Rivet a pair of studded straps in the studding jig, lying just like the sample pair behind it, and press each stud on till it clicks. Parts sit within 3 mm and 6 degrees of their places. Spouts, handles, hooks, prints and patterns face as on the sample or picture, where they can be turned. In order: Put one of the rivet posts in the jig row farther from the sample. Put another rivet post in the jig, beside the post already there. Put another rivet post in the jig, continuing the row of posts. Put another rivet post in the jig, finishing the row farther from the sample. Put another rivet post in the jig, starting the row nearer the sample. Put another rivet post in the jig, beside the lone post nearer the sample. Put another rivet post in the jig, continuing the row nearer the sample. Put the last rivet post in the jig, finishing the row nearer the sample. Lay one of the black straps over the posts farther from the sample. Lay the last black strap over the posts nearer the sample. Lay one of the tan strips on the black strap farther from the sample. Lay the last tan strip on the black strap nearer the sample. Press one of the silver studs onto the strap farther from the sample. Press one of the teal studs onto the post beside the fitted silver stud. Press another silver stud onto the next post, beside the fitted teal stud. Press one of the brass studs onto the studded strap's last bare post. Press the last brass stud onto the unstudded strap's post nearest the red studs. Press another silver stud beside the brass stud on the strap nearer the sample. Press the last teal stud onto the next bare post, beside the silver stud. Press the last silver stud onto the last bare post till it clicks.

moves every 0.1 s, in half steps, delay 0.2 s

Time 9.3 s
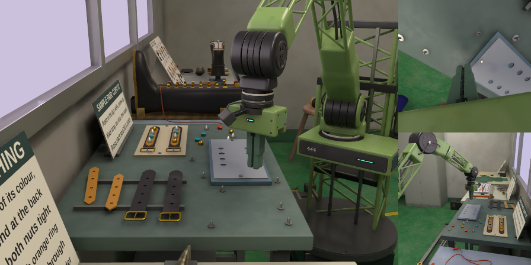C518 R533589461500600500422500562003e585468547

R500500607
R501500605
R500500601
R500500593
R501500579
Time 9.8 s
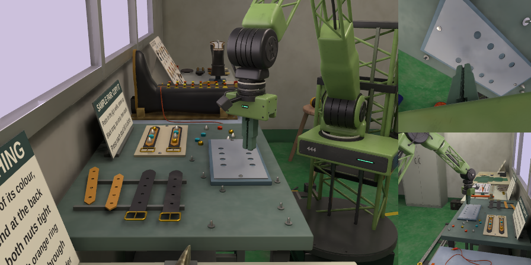C518 R533589489500600500422500562003e587457564

R502500560
R501502539
R500500525
hold
R499500504
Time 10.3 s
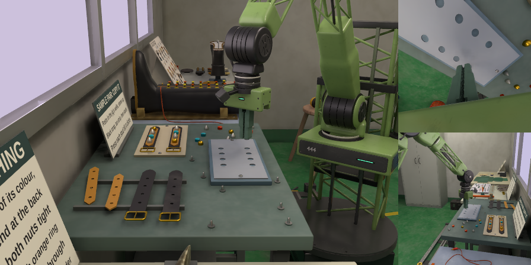C518 R533589503500600500422500562003e589452573

hold
hold
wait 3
R503510503
R504522507
R504532507
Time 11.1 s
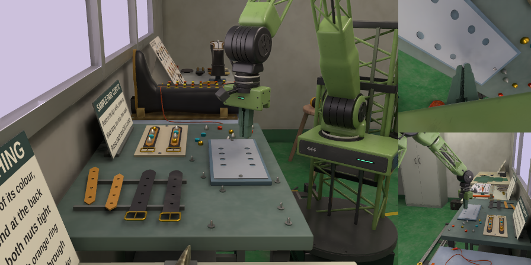C518 R534590504500600500422500562003e589452573

R503534505
R501528502
R500516500
R500506500
R500502500
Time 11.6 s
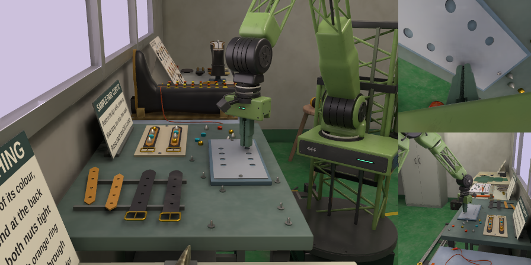C518 R534597505500600500422500562003e586454570

hold
hold
R500500500500500500510
R500500500500500500508
hold
hold
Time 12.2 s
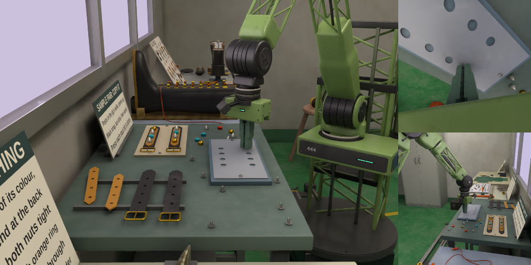C518 R534598505500600500422500562011e586454570

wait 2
R500490500
R500478500
R492466498
R481462493
R456472485
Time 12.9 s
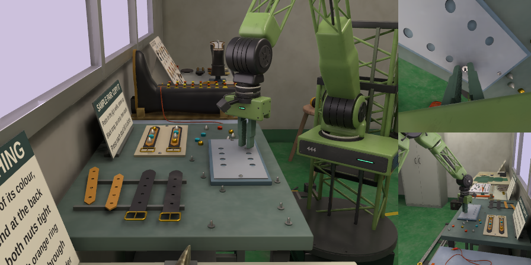C518 R534594505500600500422500562014e587453572

R434488475
R415500469
R409500467
R409502469
R417504469
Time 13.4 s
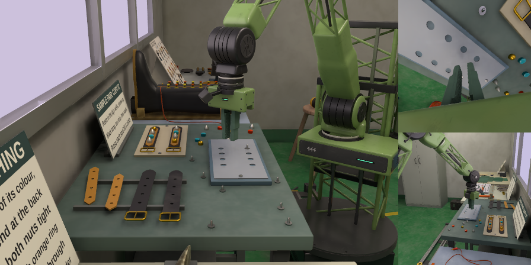C518 R519589499500600500422500562014e578458568

R432506475
R445508480
R464508487
R479508493
hold
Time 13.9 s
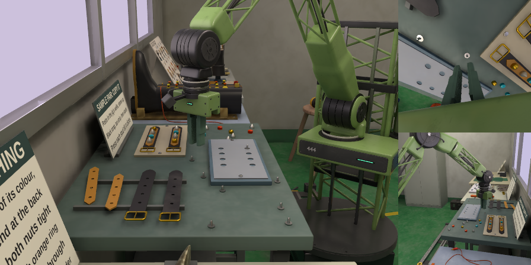C518 R499591492501600500422500562014e567467563

R498502500
hold
hold
R500500500
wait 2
R500508500
R500520500
R500532500
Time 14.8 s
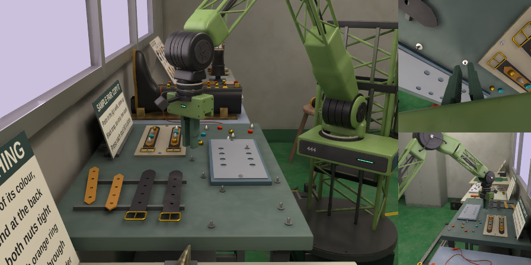C518 R498592492500600500422500562014e566468562

R500538500
R500530500
R500520500
R500510500
hold
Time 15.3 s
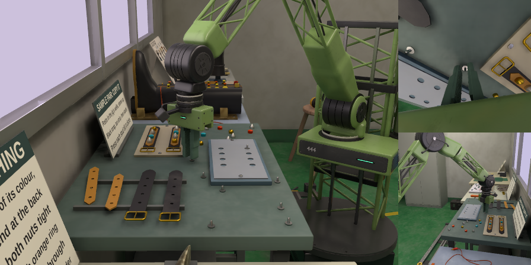C518 R498599492500600500422500562014e564470560

R500502500
R500500500500500500486
hold
hold
hold
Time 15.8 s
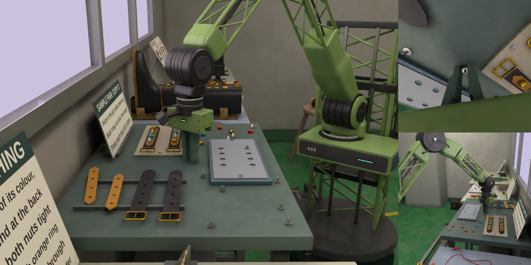C518 R498601492500600500422500562005e564471560

hold
hold
hold
hold
R500490500
R502478500
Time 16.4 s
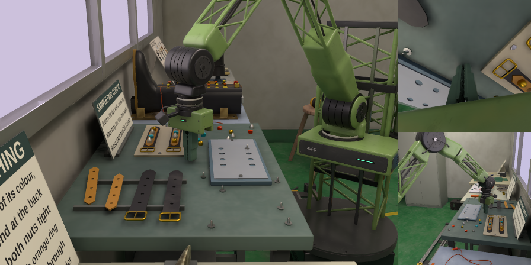C518 R498601492500600500422500562003e564471560

R506458501
R512448501
R533454502
R555472503
R580486503
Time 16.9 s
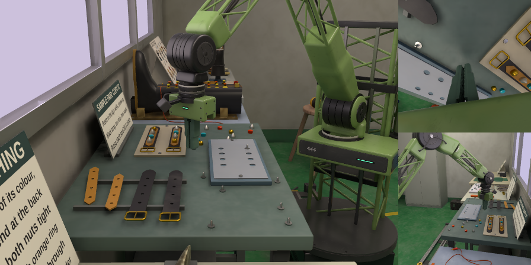C518 R501591492500600500422500562003e569466563

R594494505
R596502505
R587502507
R571500505
R555500503
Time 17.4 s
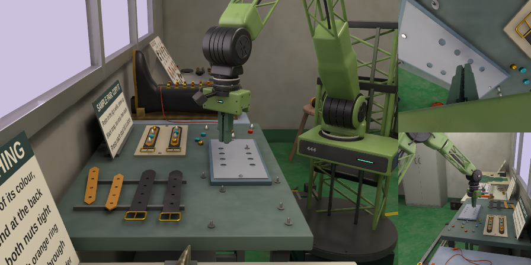C518 R526589494500600500422500562003e583457566

R537502501
R522500501
hold
R502500500
R500500500
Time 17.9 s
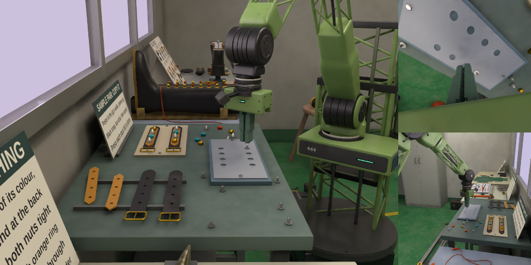C518 R533589494500600500422500562003e588455567

hold
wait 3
R503512503
R505522505
R505532505
R503534505
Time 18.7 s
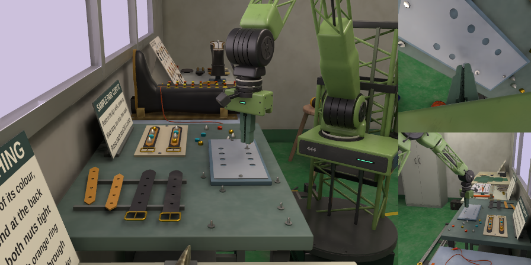C518 R534592495500600500422500562003e587455567

R501528502
R500516500
hold
hold
R502500500
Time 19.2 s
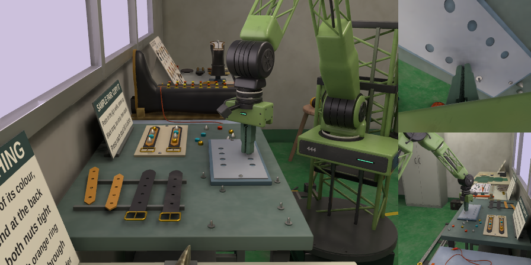C518 R534598495500600500422500562003e586457564

hold
hold
hold
R500500500500500500510
R500500500500500500508
hold
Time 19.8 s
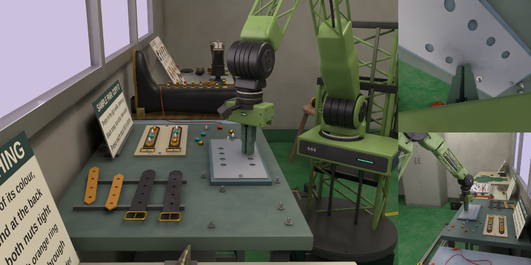C518 R534598495500600500422500562005e586457564

hold
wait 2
R500490500
R499478498
R496464491
R491460479
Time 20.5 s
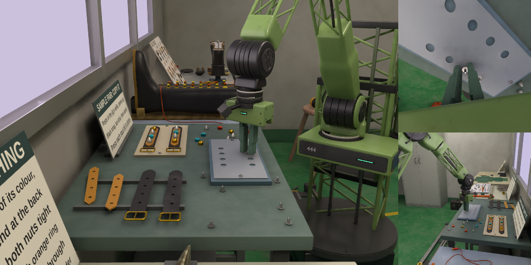C518 R534595495500600500422500562014e586456565

R482472456
R473490434
R466500413
R464500406
R461502402
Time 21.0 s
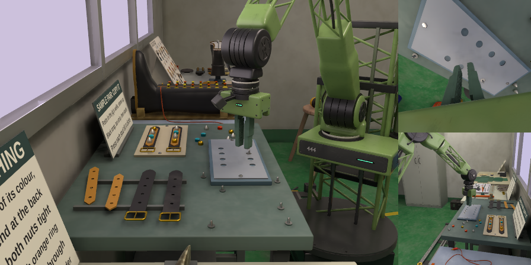C518 R529589482500600500422500562014e584461559

R460502404
R464502406
R467504416
R472506429
R476508447
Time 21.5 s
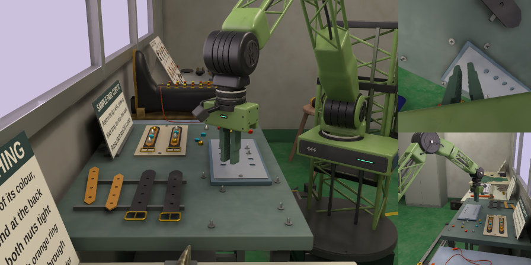C518 R519590457500600501422500562014e577475543

R484508465
R491508479
R498504491
hold
R500500500
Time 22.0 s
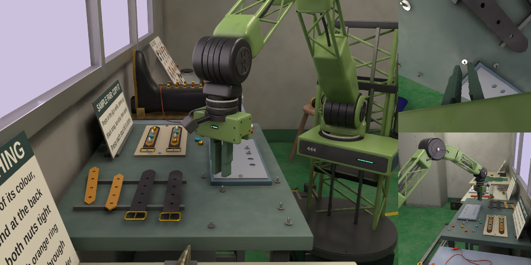C518 R516592448500600500422500562014e574482536

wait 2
R500508500
R500520500
R500532500
R500538500
R500532500
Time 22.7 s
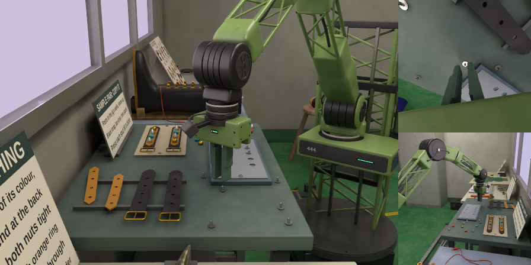C518 R516595448500600500422500562014e573483535

R500520500
R500508500
R500504500
R500502500
R500500500500500500486
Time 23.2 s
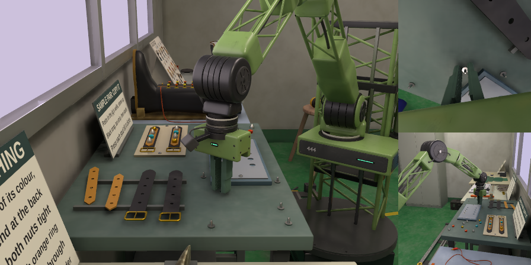C518 R516600448500600500422500562014e572485534

hold
hold
hold
hold
hold
hold
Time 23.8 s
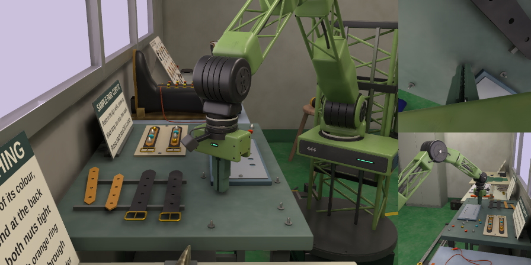C518 R516600448500600500422500562003e572485534

hold
R500490500
R502474500
R503454505
R506444516
R519456540
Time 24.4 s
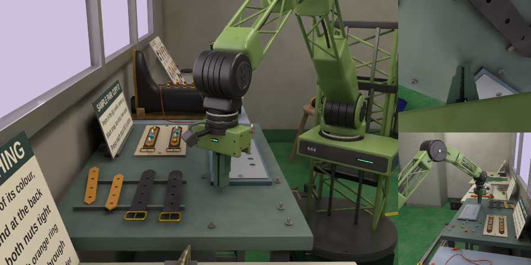C518 R516595448500600500422500562003e573483536

R532476564
R541490582
R545496594
R545500594
R542502587
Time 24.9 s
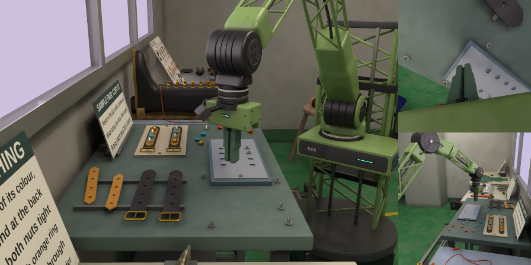C518 R524589466500600500422500562003e581469549

R537502573
R529500559
R519500540
R511500523
hold
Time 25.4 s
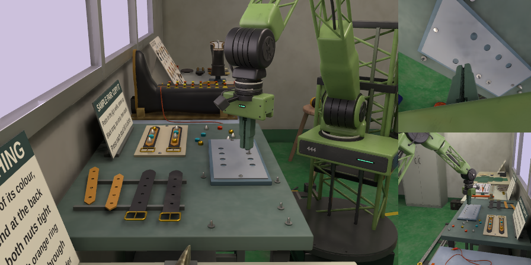C518 R533589484500600500422500562003e587459561

R501500502
hold
hold
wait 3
R503510503
R505522505
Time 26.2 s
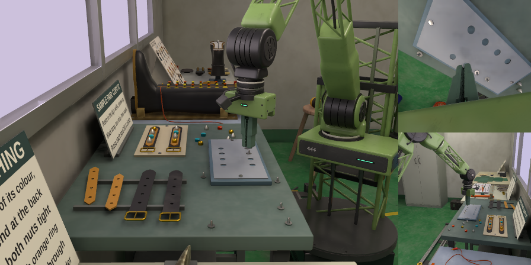C518 R533589485500600500422500562003e587458561

R505532505
R503534505
R503528503
R500516500
R500506500
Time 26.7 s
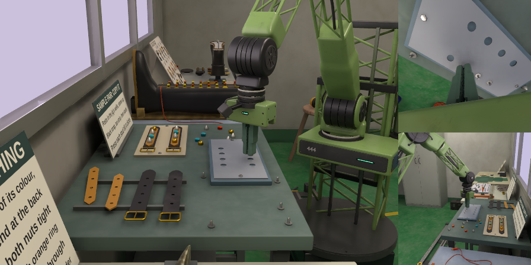C518 R534597486500600500422500562003e586460559

hold
hold
hold
R500500500500500500510
R500500500500500500508
hold
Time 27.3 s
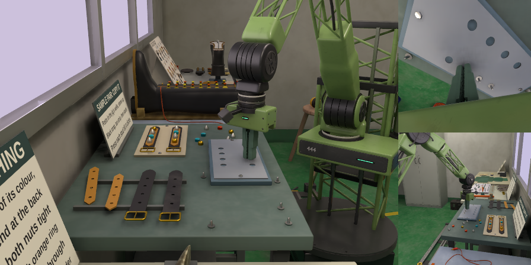C518 R534597486500600500422500562003e585460559

hold
hold
hold
R500492500
R498480500
R495466497500502500500
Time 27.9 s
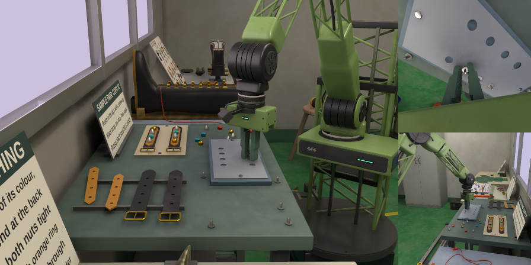C518 R534597486500600500422500562014e586460559

R486462490500506500500
R468472478500520500500
R447486466500536500500
R431498456500548500500
R422502450500554500500
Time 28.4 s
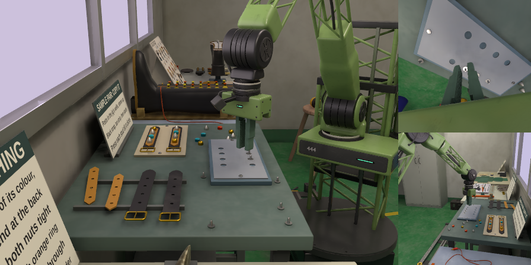C518 R528589481500600500431500573014e584461559

R424504448500554500500
R431504454500548502500
R443504463500540502500
R455508472500532500500
R470510480498522500500
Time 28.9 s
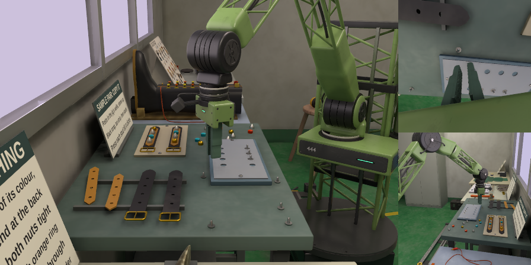C518 R509590469500600501470500596014e572473550

R484506490498512501500
R493502496
hold
R500502500500500500500
hold
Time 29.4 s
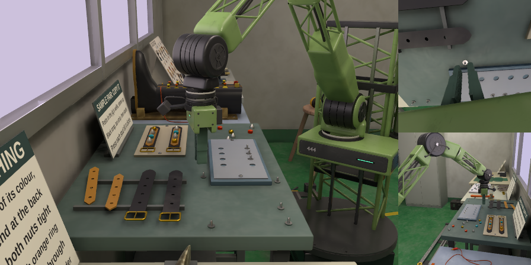C518 R505592466500600500481500598014e569476548

hold
hold
R502508500
R502518499
R502532499
R502538499
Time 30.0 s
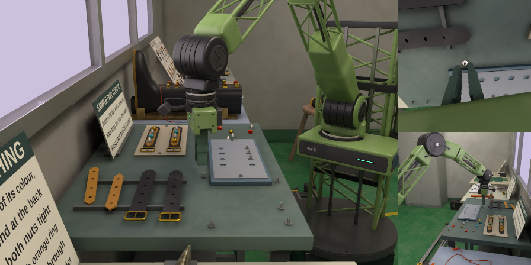C518 R505593466500600500481500598014e569476547

R500532500
R500520500
R500510500
R500506500
R500502500
